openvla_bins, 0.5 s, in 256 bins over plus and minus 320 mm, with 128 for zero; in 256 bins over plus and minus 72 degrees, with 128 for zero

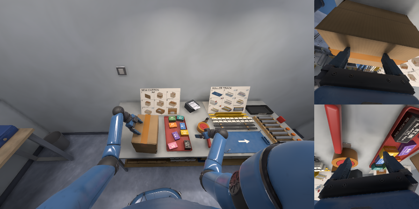R 384 259 912, -22 28 94, -93 24 -29, 94. L -136 183 825, 54 61 58, 5 -72 70, 94. Base. Camera 931, 0 -70 -72

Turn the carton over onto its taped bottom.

81 125 119 139 73 98 254 125 123 123 128 128 128 254 128 128 128
